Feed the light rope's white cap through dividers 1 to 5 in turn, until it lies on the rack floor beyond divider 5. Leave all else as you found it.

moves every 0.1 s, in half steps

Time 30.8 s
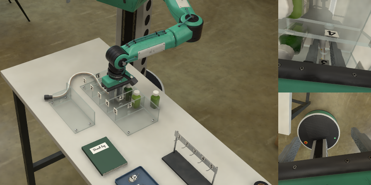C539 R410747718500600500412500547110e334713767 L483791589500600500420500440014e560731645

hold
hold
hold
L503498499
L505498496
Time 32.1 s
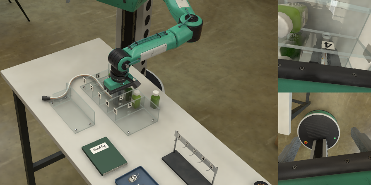C539 R410747718500600500412500547110e334713767 L486791585500600500420500440012e559731645

L507498493
hold
hold
L502498501500500500516
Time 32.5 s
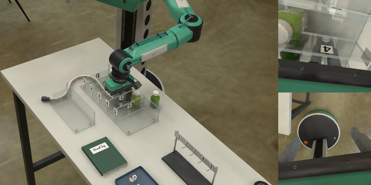C539 R410747718500600500412500547110e334713767 L487791584500600500420500440012e559731645

hold
hold
hold
hold
L492498514
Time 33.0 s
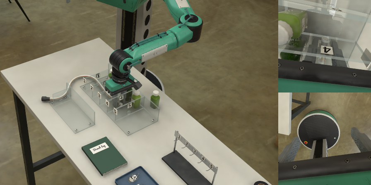C539 R410747718500600500412500547110e334713767 L487791584500600500420500440028e559731645

L480500530
L476500535
L484500523
L494498510
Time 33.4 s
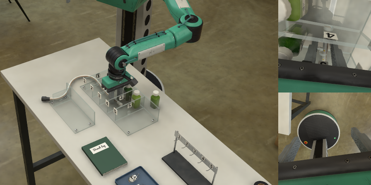C539 R410747718500600500412500547110e334713767 L483791589500600500420500440028e559732645

hold
hold
L501498503500500500472
hold
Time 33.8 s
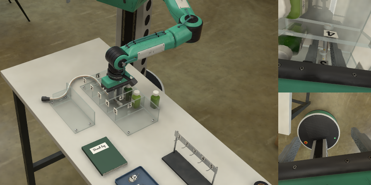C539 R410747718500600500412500547110e334713767 L483791589500600500420500440015e559732645

hold
hold
hold
L509496489
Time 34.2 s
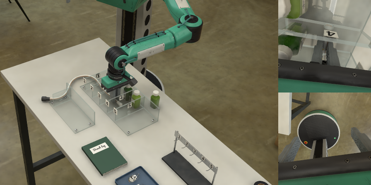C539 R410747718500600500412500547110e334713767 L483791589500600500420500440009e559732645

L524496468
L527496467
L515498483498502499519
L504496498
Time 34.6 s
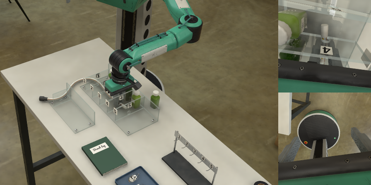C539 R410747718500600500412500547110e334713767 L487791584500600500420500441025e559732644

hold
hold
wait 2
L495498509
L492498514e497498501
